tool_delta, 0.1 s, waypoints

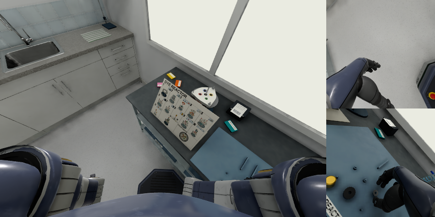R 444 730 -11, 0 100 0, 46 0 89, 32, tips 15 23 124, 24 70 125, 7 70 125, -10 40 66, -22 39 59. L -466 977 -56, 43 81 -40, 71 -57 -41, 96, tips 15 12 123, 21 -106 124, 4 -106 125, -13 -107 122, -28 -104 102. Base. Camera 1571, 0 82 57, 100 0 0

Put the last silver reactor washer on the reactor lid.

R500499514501500501501t500499500r500500499l500500500 L500500500499500500500 B500500500
